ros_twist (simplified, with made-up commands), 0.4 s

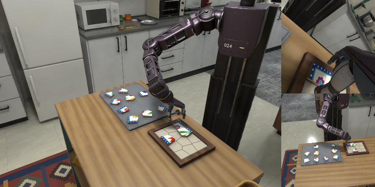R 393 -128 62, 17 18 -97, -73 69 0, 38, tips 12 4 105, 13 73 106, 5 37 62, -8 33 55, -18 33 50. Base. Camera 1174 198 683, -71 -49 -50, -56 83 -2

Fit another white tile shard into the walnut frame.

twist: {linear: {x: -0.091, y: -0.156, z: -0.007}, angular: {x: -0.32, y: 0.47, z: -0.83}}
gripper: {position: 0.038}
thumb: {thumb_x: 0.000, thumb_y: -0.002, thumb_z: 0.000}
index: {index_x: 0.000, index_y: 0.006, index_z: 0.000}
middle: {middle_x: 0.000, middle_y: 0.000, middle_z: 0.000}
ring: {ring_x: 0.000, ring_y: 0.002, ring_z: 0.002}
little: {little_x: 0.000, little_y: 0.000, little_z: 0.000}
cmd_vel: {linear: {x: 0.000, y: 0.000}, angular: {z: 0.000}}
